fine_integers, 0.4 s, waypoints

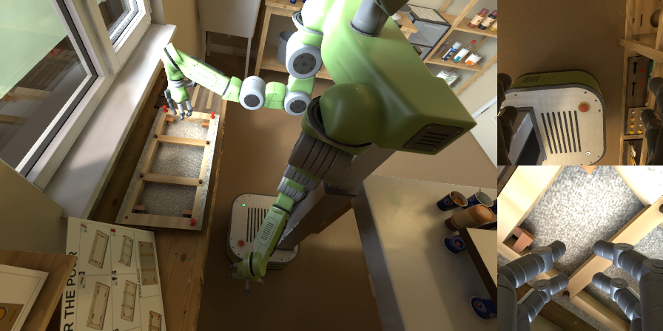R 509 -225 920, -1 1 -100, -71 70 2, 26, tips 19 -21 147, 18 21 147, -18 20 146, -18 -20 146. L 148 349 572, 0 0 -100, 99 -11 0, 126, tips 18 74 147, 18 -74 147, -18 -74 147, -18 74 147. Base. Camera 279 508 1636, -9 -57 -82, -99 -5 14
50948,-22498,92000,12069,-28904,-262,2559,1875,-2086,14681,1842,2073,14667,-1842,2016,14648,-1842,-2029,14635,14807,34852,57193,-23428,-20910,-6,12610,1842,7399,14658,1842,-7407,14654,-1842,-7406,14654,-1842,7407,14654,0,0,0

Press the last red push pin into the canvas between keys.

50542,-37030,91362,12069,-28920,-132,2520,1878,-2049,14711,1842,2033,14704,-1842,2082,14694,-1842,-2018,14640,14801,34826,57205,-23433,-20914,10,12610,1842,7400,14657,1842,-7408,14653,-1842,-7409,14653,-1842,7408,14653,-1,-6,2
